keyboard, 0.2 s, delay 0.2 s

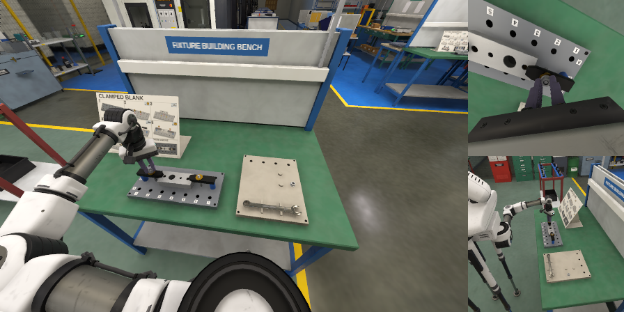R -337 471 412, 0 100 0, -89 0 -46, 16. Base. Head 8 44. Camera 554, 0 70 72, 100 0 0

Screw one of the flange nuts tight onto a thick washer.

> e1 x16
